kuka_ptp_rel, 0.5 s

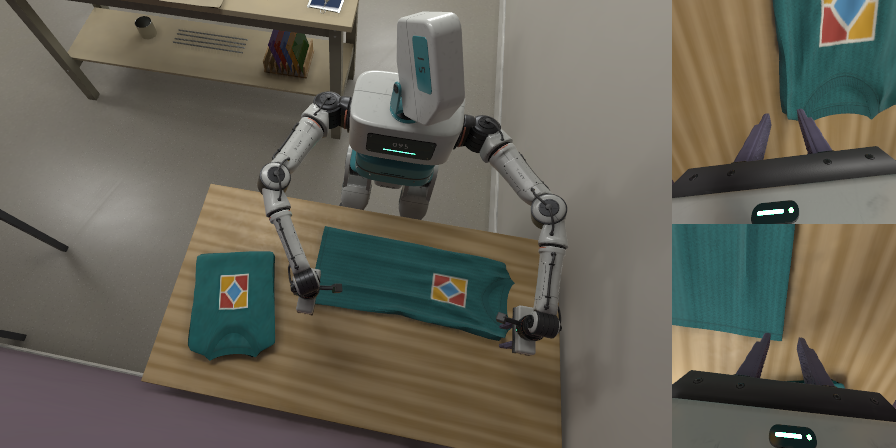R joints 97 22 -109 58 105 -81 -57, 598 -191 71, -1 0 -100, 100 1 -1, 49. L joints 100 39 -121 45 113 -79 -87, 593 431 70, -1 0 -100, -100 -1 1, 49. Torso joints 322. Base. Camera 858 -58 1384, -38 -7 -92, -19 98 0

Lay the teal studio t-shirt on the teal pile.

R: PTP_REL {A1 7.16, A2 7.47, A3 1.28, A4 16.24, A5 0.20, A6 -3.00, A7 8.42}
R: GRIP(59.9)
L: PTP_REL {A1 10.68, A2 9.89, A3 -0.58, A4 18.22, A5 -4.01, A6 -3.27, A7 7.85}
L: GRIP(60.5)
